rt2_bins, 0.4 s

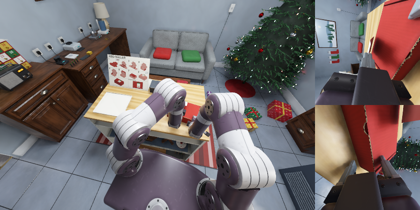R 468 -86 850, 71 -2 -71, 71 -2 71, 72. L 522 36 945, 93 -2 -37, -37 1 -93, 0. Base. Head 21 52. Camera 10 27 1547, 58 22 -78, 35 -94 0

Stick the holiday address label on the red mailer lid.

0 128 128 128 128 128 128 65 115 120 100 128 128 127 254 128 128 128 128 128
